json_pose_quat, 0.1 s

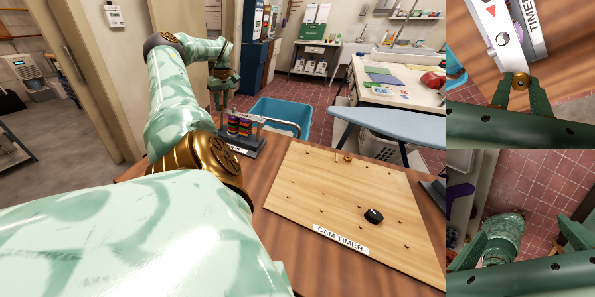R 444 -281 175, 0 0 -100, 0 -100 0, 110. L 170 772 168, -1 -1 -100, -95 -32 1, 27. Base. Head 83 38. Camera 96 86 476, 9 78 -62, 99 -12 0
{"right": {"position": [0.444, -0.281, 0.175], "rotation": [0.000, 1.000, 0.000, 0.000], "gripper": 0.110}, "left": {"position": [0.170, 0.772, 0.168], "rotation": [0.007, 0.813, -0.583, 0.001], "gripper": 0.027}, "base": [0.000, 0.000, 0.000], "head": [1.452, 0.670]}

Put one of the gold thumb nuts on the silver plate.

{"left": {"gripper": 0.037}, "head": [1.451, 0.670]}
